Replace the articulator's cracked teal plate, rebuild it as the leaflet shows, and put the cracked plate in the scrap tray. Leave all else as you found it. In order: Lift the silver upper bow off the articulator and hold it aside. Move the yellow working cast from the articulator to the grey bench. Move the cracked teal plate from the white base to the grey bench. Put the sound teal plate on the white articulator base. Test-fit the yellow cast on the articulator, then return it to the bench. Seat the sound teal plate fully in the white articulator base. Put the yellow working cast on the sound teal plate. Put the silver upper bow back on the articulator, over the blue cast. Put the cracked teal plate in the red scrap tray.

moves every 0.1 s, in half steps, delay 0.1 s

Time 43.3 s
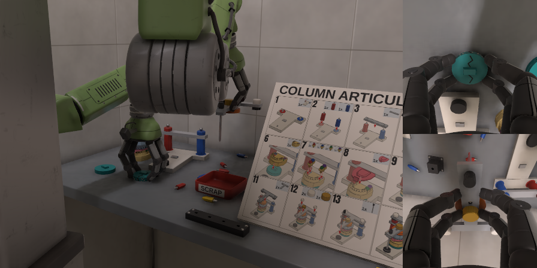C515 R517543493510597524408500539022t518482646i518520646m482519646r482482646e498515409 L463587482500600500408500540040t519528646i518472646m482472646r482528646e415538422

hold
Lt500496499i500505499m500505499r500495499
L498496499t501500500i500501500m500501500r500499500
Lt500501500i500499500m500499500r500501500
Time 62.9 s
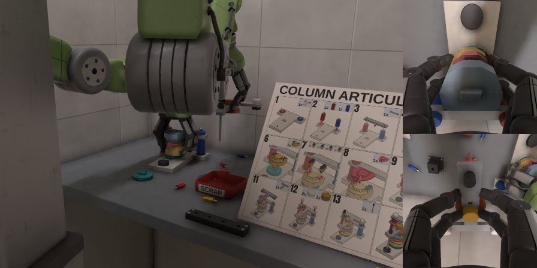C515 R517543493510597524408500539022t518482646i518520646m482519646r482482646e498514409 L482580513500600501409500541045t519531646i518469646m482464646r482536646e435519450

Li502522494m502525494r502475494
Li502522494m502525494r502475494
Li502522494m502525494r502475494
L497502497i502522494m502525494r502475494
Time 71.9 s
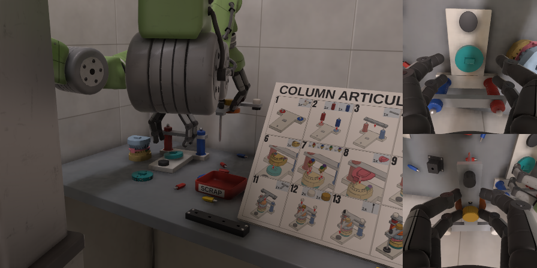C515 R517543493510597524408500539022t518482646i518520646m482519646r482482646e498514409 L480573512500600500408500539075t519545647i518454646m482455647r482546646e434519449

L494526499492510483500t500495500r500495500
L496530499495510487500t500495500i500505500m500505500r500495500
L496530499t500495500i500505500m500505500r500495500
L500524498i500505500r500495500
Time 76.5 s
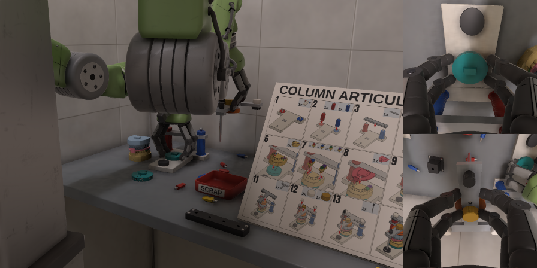C515 R517543493510597524408500539022t519482647i518520646m482519646r482482646e498514409 L481583512500600500408500539048t519532646i518468646m482469647r482532646e434521449

Lt500511500i500488500
Lm500493500
hold
hold
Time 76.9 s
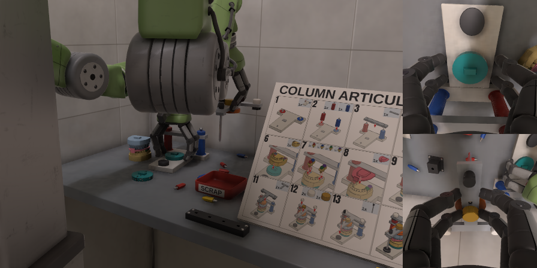C515 R517543493510597524408500539022t519482647i518520646m482519646r482482646e498514409 L481583512500600500408500539071t519544646i518456646m482456647r482544646e434521449

hold
L497496497
L497486497
L498470499
L488450503
L471432509
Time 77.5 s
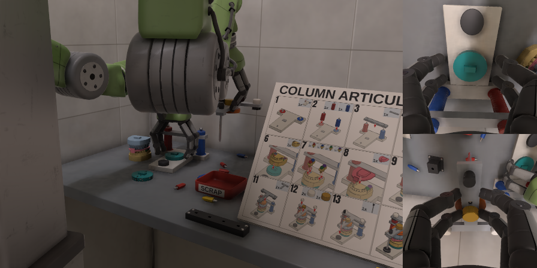C515 R517543493510597524408500539022t519482647i518520646m482519646r482482646e498514409 L481581512501600500408500539073t519545646i518455646m482455647r482545646e434521449

L446434517
L420452529
L405476532499498502500
L403490535
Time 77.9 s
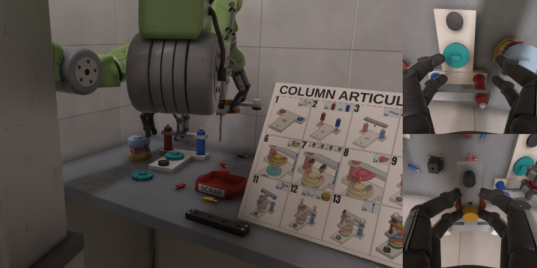C515 R517543493510597524408500539022t519482647i518520646m482519646r482482646e498514409 L474569514501600501408501539073t519545646i518455646m482455647r482545646e430519450

L418496529
L441498520
L465498510
hold
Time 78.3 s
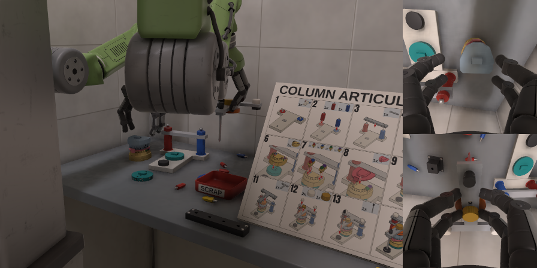C515 R516543493510597524408500539022t519482647i518520646m482519646r482482646e498514409 L456568521500600500407500538073t519545646i518455646m482455647r482545646e422519453

hold
L499498496
hold
L498508499
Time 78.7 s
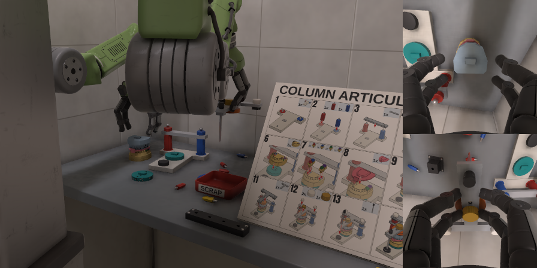C515 R517543493510597524408500539022t519482647i518520646m482519646r482482646e498514409 L453568522500600500407500538073t519545646i518455646m482455647r482545646e422519453

L500524498
L499540496
L499552496
L500558498
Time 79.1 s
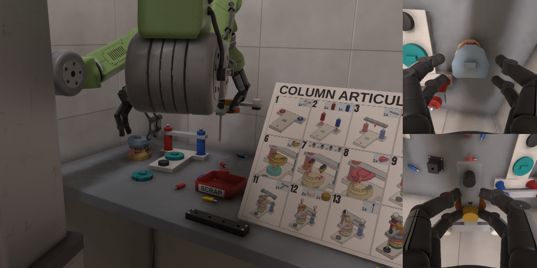C515 R517543493510597524408500539022t519482647i518520646m482519646r482482646e498514409 L453572522500600500407500538073t519545646i518455646m482455647r482545646e422521453

L500558498
L499548496
L497536497
L498520499
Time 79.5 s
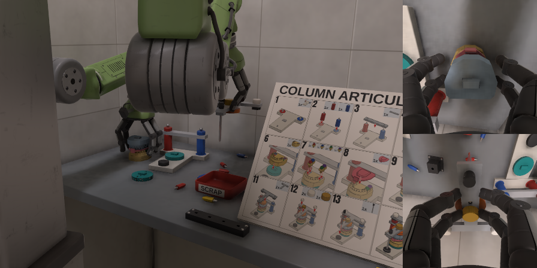C515 R517543493510597524408500539022t519482647i518520646m482519646r482482646e498514409 L453584522499600499407500538073t519545646i518455646m482455647r482545646e421525452

hold
L499500496
hold
hold
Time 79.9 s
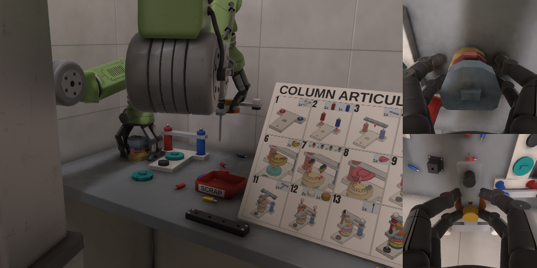C515 R517543493510597524408500539022t519482647i518520646m482519646r482482646e498514409 L453587522500600500407500538073t519545646i518455646m482455647r482545646e421526452

hold
Lt500497500i500503500m500503500r500497500
Lt500491500i500509500m500508500r500491500
Lt500488500i500512500m500512500r500488500
Lt500488500i500512500m500512500r500488500
Lt500488500i500512500m500503500r500497500
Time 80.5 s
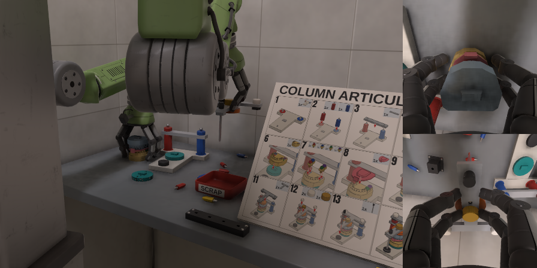C515 R517543493510597524408500539022t519482647i518520646m482519646r482482646e498514409 L453587522500600500407500538058t519537646i518462646m482462647r482538646e421526452

Lt500489500i500512500m500499500r500501500
Lt500496499i500507499m500510498r500490499
Lt500491497i500516496m500521496r500480496
Lt500485495i500524492m500528493r500473493
hold
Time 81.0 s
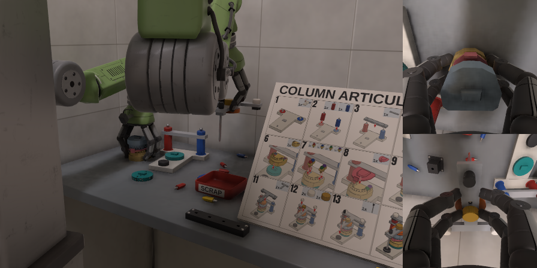C515 R517543493510597524408500539022t519482647i518520646m482519646r482482646e498514409 L453587522500600500407500538044t519530647i518469647m482463647r482536647e421526452

L498496499i500522493
L498488499
L500476498
L505460497
L513452493
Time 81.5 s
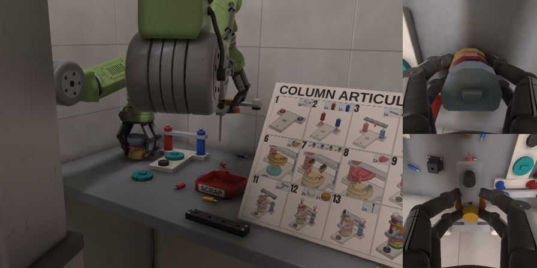C515 R517543493510597524408500539022t519482647i518520646m482519646r482482646e498514409 L453585522500600500407500538043t519529646i518470646m482464647r482536646e421525452

L535452484
L562462475
L580476471500502500500
L585490468
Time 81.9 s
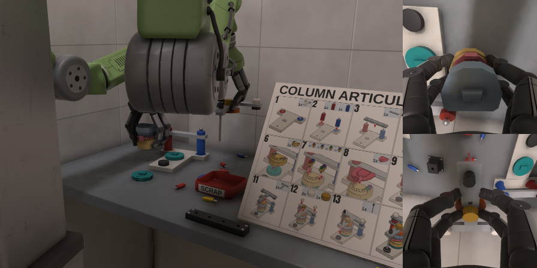C515 R516543493510597524408500539022t519482647i518520646m482519646r482482646e498514409 L462576519500600500407500538043t519529646i518470646m482464647r482536646e425523451

L581494469500502500500
L571498471
L549502480500502498500
L528506487
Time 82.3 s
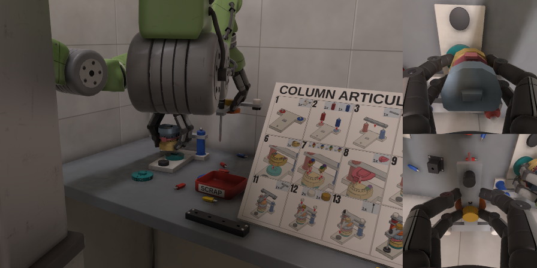C515 R517543493510597524408500539022t519482647i518520646m482519646r482482646e498514409 L477576514499600500408499539043t519529646i518470646m482464647r482536646e433520450

Rt499521491i501469486m501468484r501531483 L511504493
L501498496
hold
hold
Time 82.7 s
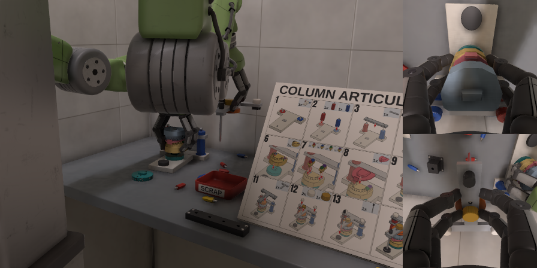C515 R517543493510597524408500539022t518482647i518520646m482519646r482482646e498514409 L481577513500600500408500539043t519529646i518470646m482464647r482536646e435519450

L497502497
L495508497502502500500
L495510497
L497508497
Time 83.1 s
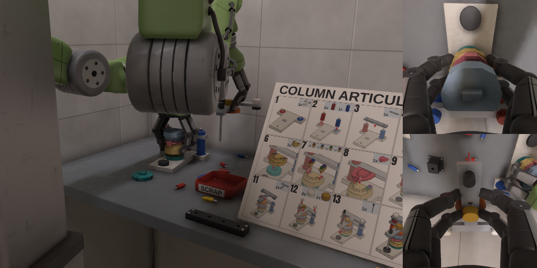C515 R517543493510597524408500539022t518482647i518520646m482519646r482482646e498514409 L481579513500600500408500540043t519529646i518470646m482464647r482536646e435520450

L497506497
L497506497
hold
hold
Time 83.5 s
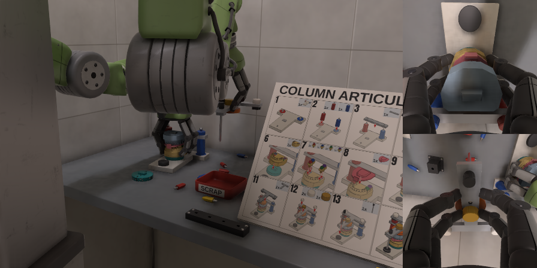C515 R517543493510597524408500539022t518482647i518520646m482519646r482482646e498514409 L481581513500600500408500540043t519529646i518470646m482464647r482536646e435520450

L500500498t499489497i500517495m500519496r500480496
Lt500496499i500506499m500507499r500493499
Lt500501500i500499500m500499500r500501500
Lt500501500i500499500m500499500r500501500
Lt500502500i500498500m500498500r500501500
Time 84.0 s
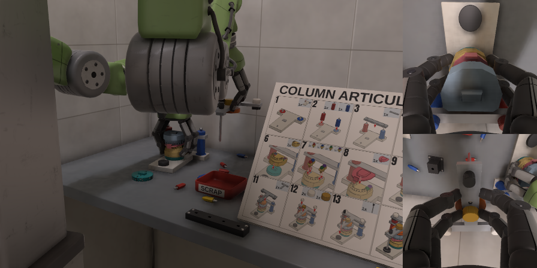C515 R517543493510597524408500539022t518482647i518520646m482519646r482482646e498514409 L481581513500600500408500540047t519531647i518468646m482462647r482538646e435520450

Lt500502500i500498500m500498500r500502500
L497498497t500507500i500493500m500495500r500505500
Lt500513500i500488500m500490500r500511500
Lm500492500r500508500
Lm500497500r500504500
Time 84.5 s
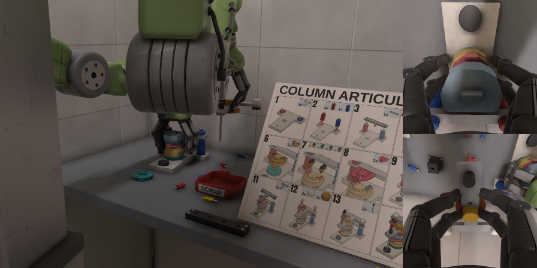C515 R517543493510597524408500539022t518482647i518520646m482519646r482482646e498514409 L481581513500600500408500540061t519539647i518461647m482457647r482543647e435520450

Lm500501500r500499500
Lt499500500m500502500r500498500
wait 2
L498482499
L498462499
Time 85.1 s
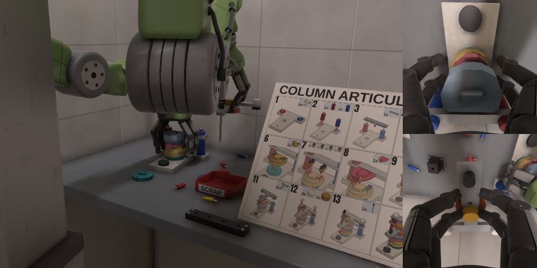C515 R517543493510597524408500539022t518482647i518520646m482519646r482482646e498514409 L481581513500600500408500540073t518545646i518455646m482455647r482546647e435520450

L498436499
L493416497
L485402499
R496496499 L469404501
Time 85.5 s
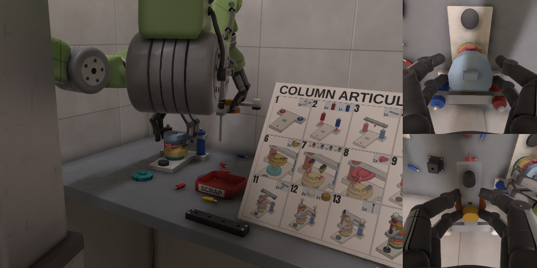C515 R517543493510597524408500539022t518482647i518520646m482519646r482482646e498514409 L480570513500600501408500540073t518545647i518455646m482455647r482546647e435518450

R484500502 L437436496
R465504508 L409472486
R441510518 L393496473
R422514526502500500500 L391500464
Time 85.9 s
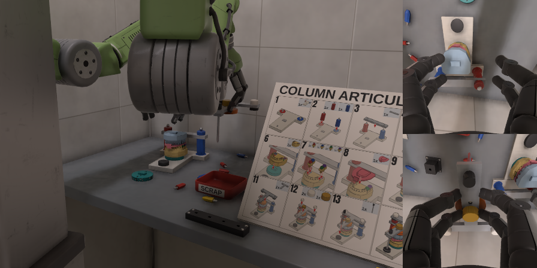C515 R514544494510597523408500539022t518482647i518520646m482519646r482482646e497515409 L470556512501600501408500540073t518545647i518455646m482455647r482546647e429515449

R408520530 L395500455
R402522531 L398500452
R401522533 L407500452
R405522532 L420502457
